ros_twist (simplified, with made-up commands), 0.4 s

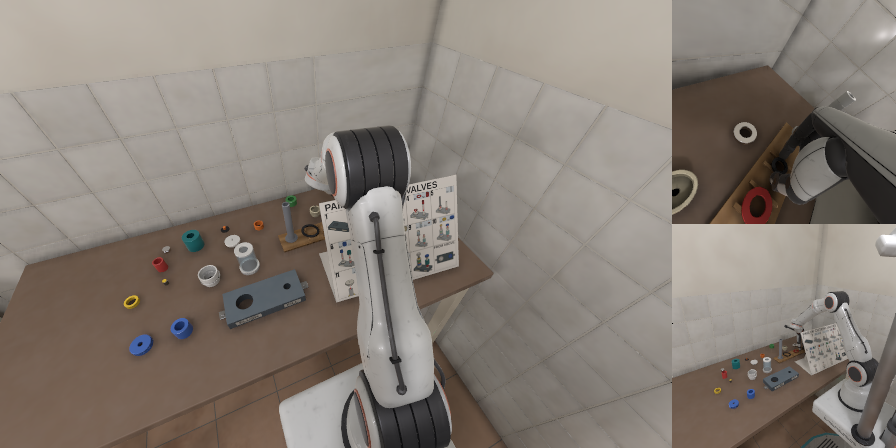R 663 -222 30, 0 0 -100, 17 -98 0, 13, tips 22 43 176, 22 92 178, 9 62 97, -14 58 87, -30 57 78. Base. Camera 16 124 738, 64 -28 -71, -40 -92 0

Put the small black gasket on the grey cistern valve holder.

twist: {linear: {x: -0.001, y: 0.002, z: 0.072}, angular: {x: 0.00, y: 0.00, z: 0.00}}
gripper: {position: 0.009}
thumb: {thumb_x: 0.000, thumb_y: 0.000, thumb_z: 0.000}
index: {index_x: 0.000, index_y: 0.000, index_z: 0.000}
middle: {middle_x: 0.000, middle_y: 0.000, middle_z: 0.000}
ring: {ring_x: 0.000, ring_y: 0.000, ring_z: 0.000}
little: {little_x: 0.000, little_y: 0.000, little_z: 0.000}
cmd_vel: {linear: {x: 0.000, y: 0.000}, angular: {z: 0.000}}
